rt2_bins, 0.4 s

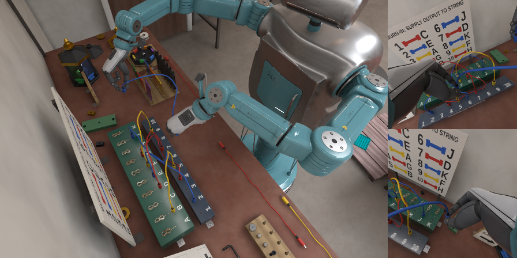R 657 -277 232, 0 35 -94, 100 -2 0, 2, tips 15 34 125, 16 57 126, 7 44 65. L 581 -10 230, 2 -34 -94, -100 -6 0, 1, tips 14 -35 124, 16 -58 126, 7 -45 64. Base. Camera 753 401 890, -28 -48 -83, -85 52 -2

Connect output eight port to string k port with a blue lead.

0 151 142 98 174 126 120 255 128 128 128 128 128 128 128 128 128 149 78 88 82 126 127 255 129 127 128 128 128 128 128 128 128 128 128 128
